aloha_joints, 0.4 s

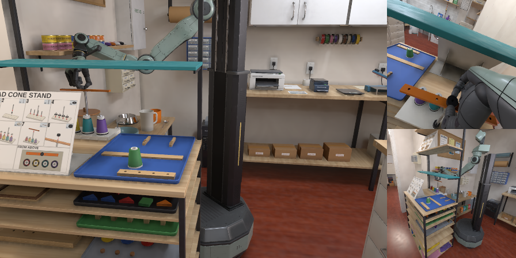R joints 28 42 74 42 -107 -46, 681 -151 1077, -16 20 -97, 78 63 0, 10, tips 22 35 128, 24 76 129, 8 52 86, -13 49 76. Torso joints 741. Base. Camera 1096 1293 1327, -57 -76 -31, -80 60 0
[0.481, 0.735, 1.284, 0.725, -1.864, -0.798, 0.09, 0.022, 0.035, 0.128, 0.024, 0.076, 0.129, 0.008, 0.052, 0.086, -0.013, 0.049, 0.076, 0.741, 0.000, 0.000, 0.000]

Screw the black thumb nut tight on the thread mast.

[0.477, 0.601, 1.541, 0.613, -1.745, -0.442, 0.00, 0.023, 0.042, 0.126, 0.025, 0.069, 0.128, 0.008, 0.052, 0.079, -0.013, 0.049, 0.072, 0.741, 0.000, 0.000, 0.000]
